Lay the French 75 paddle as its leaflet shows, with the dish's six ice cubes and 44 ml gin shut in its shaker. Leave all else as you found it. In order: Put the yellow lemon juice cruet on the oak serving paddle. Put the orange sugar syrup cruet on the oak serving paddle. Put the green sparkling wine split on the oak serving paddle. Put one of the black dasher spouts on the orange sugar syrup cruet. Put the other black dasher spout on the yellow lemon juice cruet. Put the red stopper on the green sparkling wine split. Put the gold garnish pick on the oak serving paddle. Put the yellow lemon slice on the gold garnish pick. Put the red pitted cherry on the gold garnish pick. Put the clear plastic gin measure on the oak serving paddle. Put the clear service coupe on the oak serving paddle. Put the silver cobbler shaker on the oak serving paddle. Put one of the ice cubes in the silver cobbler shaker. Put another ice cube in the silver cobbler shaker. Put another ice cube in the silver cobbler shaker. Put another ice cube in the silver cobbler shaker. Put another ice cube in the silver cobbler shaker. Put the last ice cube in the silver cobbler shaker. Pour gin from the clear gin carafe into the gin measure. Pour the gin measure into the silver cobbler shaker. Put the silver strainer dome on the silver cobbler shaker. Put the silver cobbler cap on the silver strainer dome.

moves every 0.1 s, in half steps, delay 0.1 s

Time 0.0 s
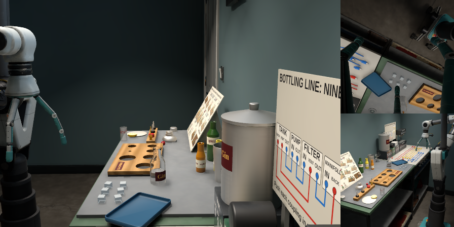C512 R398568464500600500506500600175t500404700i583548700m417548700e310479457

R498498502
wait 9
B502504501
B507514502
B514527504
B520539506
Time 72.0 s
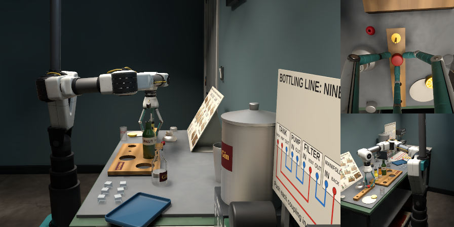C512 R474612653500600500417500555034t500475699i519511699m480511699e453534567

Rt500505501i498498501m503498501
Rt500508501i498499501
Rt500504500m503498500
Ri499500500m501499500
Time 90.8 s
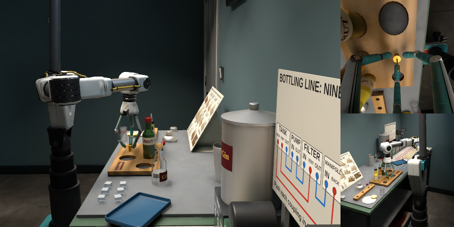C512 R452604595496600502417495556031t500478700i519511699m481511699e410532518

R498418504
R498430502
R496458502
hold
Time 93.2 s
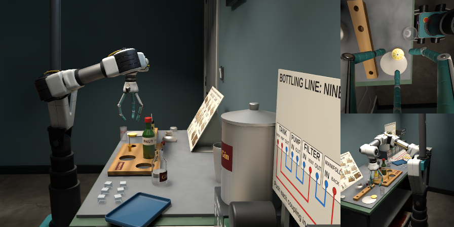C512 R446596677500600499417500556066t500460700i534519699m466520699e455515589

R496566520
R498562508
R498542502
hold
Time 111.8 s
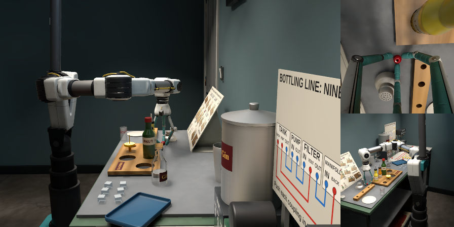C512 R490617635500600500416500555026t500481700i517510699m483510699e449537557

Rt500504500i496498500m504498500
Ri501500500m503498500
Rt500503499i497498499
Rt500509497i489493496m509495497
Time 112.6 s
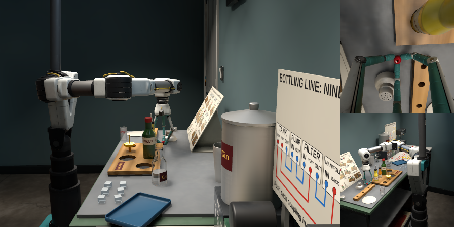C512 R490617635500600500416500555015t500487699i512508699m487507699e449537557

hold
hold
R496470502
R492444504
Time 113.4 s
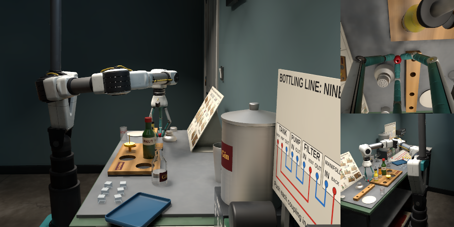C512 R483605637501600500416500555015t500487699i512508699m487508699e447530555

R376474515e484484478
R374476501
R388470469t500511496i485489493m514491494
R410462437t500513495i483488492m516490493
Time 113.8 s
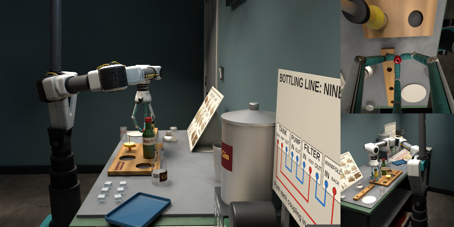C512 R461601637501600500416501555015t500487699i512508699m488508698e443527550

R441458406t500515494i481487491m518489492
R467458388t500515495
R485458380i482488492
R491458378e399502407
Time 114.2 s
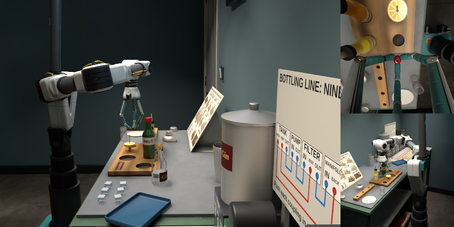C512 R453593618501600501416500555014t500487698i512508698m488508698e429527533

R493458382
R493464390
R494490420
R496514452
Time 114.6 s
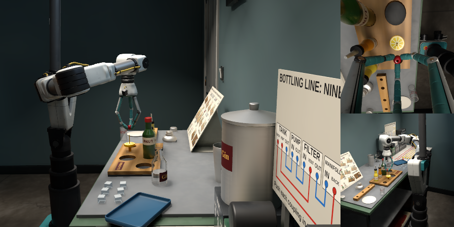C512 R452588598500600501416500555014t500487699i512508698m488508698e412528520

R498520482
hold
R498502502498502500500
Ri482487492m517488493
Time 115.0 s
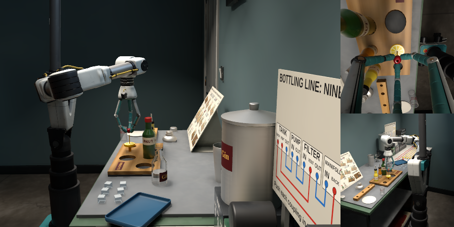C512 R452591596500600500417500555014t500487699i512508698m488508698e410529519

hold
hold
R498500502
R500504502
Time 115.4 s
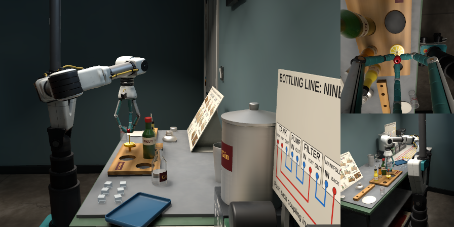C512 R452591595500600500417500556014t500487699i512508698m488507698e410529519

R500508500
R498510500
R498510502
R498510502
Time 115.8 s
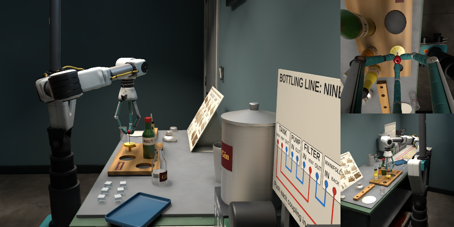C512 R452593595500600500417500556014t500487699i512508698m488507698e410530519

R498508502
R498508502
R498508502
R498508504
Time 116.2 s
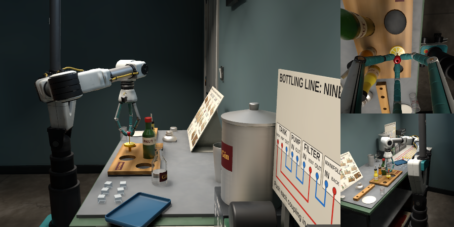C512 R452595595500600500417500556014t500487699i512508698m488507698e410531519

hold
R498502502
Ri483486492m517488492
hold
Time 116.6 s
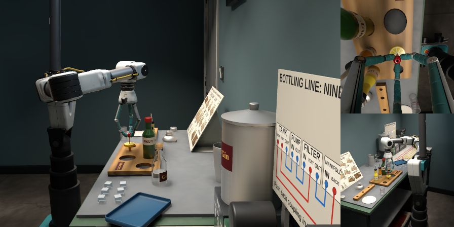C512 R453596595500600500417500556014t500487699i512507698m488507698e410531519

hold
R498510504
R498524504
R496534502
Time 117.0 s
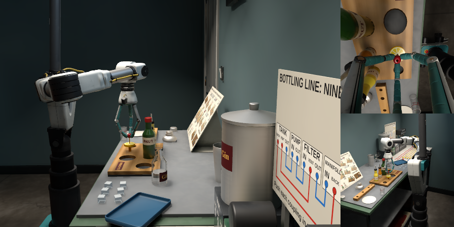C512 R453598595500600500417500556014t500487699i512507698m488507698e410532518

R498534502t500511496i487490494m512491495
R498522502t500504499i495497499m504497499
Rt500499500i501500500m499500500
Rt500499500i501501500m499501500
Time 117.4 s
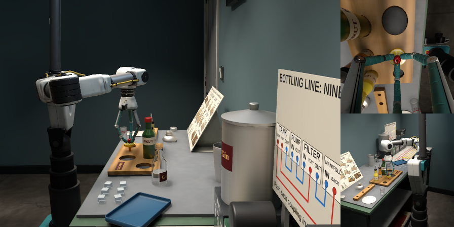C512 R452603595500600500417500556017t500485699i513508699m487507699e410534518

Rt500498500i501501500m499501500
R498498502t500498500i502501500m499501500
Rt500494500i505502500m495503500
Ri505502500m495503500
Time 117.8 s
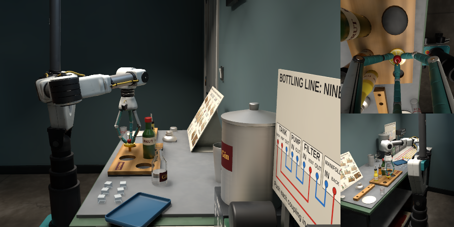C512 R452603595500600500417500556024t500482699i516509699m485509699e410534518

Rt500496500i504502500
Rm498501500
R498494502t500499500m499500501
R498468502
R498438504e494478498
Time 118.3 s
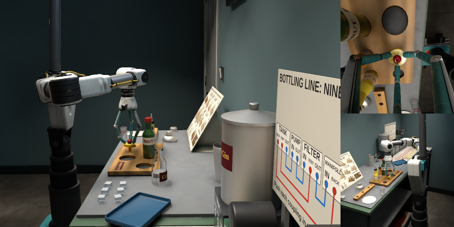C512 R452602595500600500417500556033t500477699i520511699m480511699e410534518

R496412508e500464504
R494404520t500497500i503502500m497502500
R486424550t500491500i508505500m492505500
R477456584t500487500i511507500m489507500
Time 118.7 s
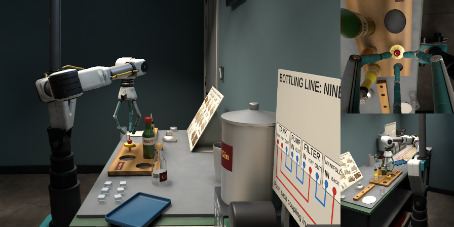C512 R452588597500600500417500556037t500475699i522512699m478512700e413527521

R471488610m492505500
R469502620
R467510622e580476574
R467512622e578476580
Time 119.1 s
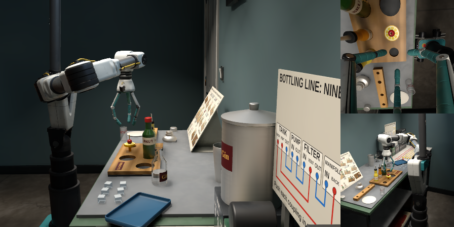C512 R447585615500600499417501556060t500464699i531518699m469518700e428522533

R465512620e573476590
R465512622
R465512620
R467512620
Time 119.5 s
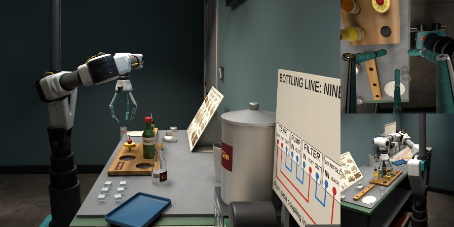C512 R442588637500600499417501556060t500463699i531518699m469518700e442517552

R469514614
R471518602
R480530572
R488540540
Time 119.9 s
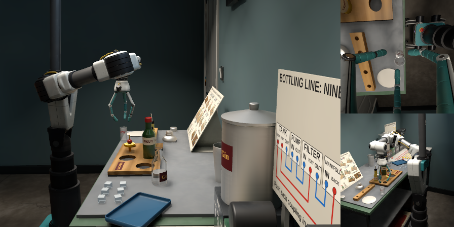C512 R437591656500600499417500556060t500463699i531518699m469518700e451516571

R494532514
hold
R498502502
hold
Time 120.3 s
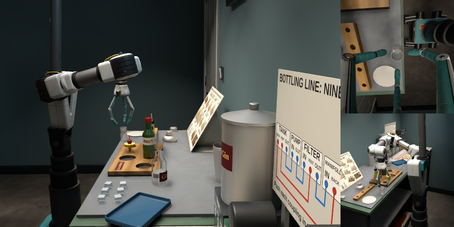C512 R436596659500600500417500556060t500463699i531518699m469518700e452518573

hold
hold
R498510502t500502500i498499500m502498500
R498524502t500504500i496498500m504497500
R498534502t500504500m504497500
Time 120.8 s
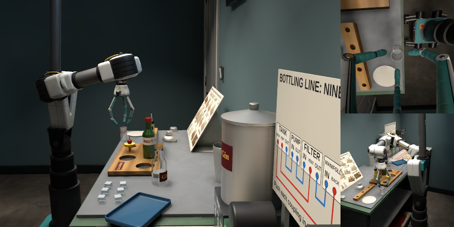C512 R436597659500600500417500556058t500465699i531518699m470517700e452519573

R498534502t500504500i496498500m503498500e502512498
R498532502t500503500i496497500m505497499e502512498
R498530502t500510498i487492497m514492496
R496522502t500502500i498498500m503499500
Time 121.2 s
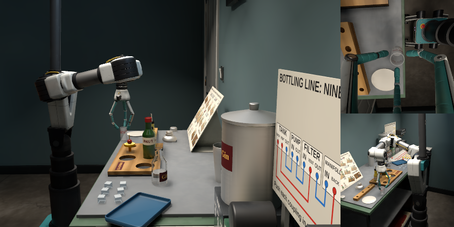C512 R436603660500600500417500556045t500470699i525515699m476514699e453522574

Rt500498501i503502501m496503501
Ri507504502m492505502
R498498502t500502501i499499501m501499501
Rt500505500i496498500
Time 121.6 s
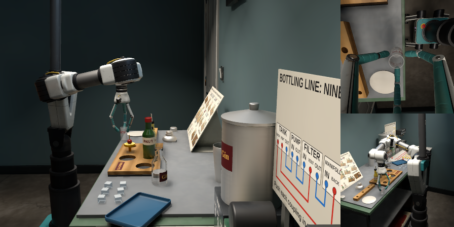C512 R436606660500600500417500556047t500470700i526515700m474515699e453522574

Rt500506500i495497500
Rt500506500i495497500m505498500
Rt500507498i492495498m508495498
Rt500512496i484491494m517490494
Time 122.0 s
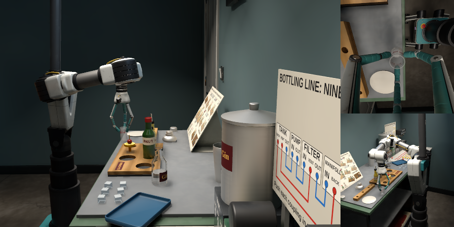C512 R436605659500600500417500556034t500477700i520512700m479512700e453522574

Rt500513495i483490493m518489493
Rt500512496i485491494m516490494
Ri484491495m517490494
Rt500514496i482490494m520488493
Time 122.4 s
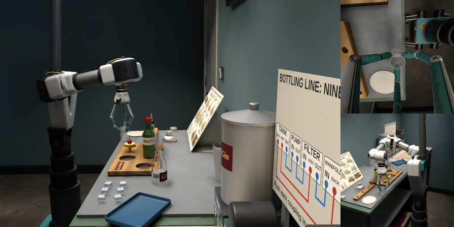C512 R436605659500600500417500556031t500478699i519511699m480511699e453522574

Rt500515496i481489493m521488492
hold
R500496500i480488493m522487492
R506482482t500516495i479488492
R514468458m522487491
R526458426t500517495m523486491
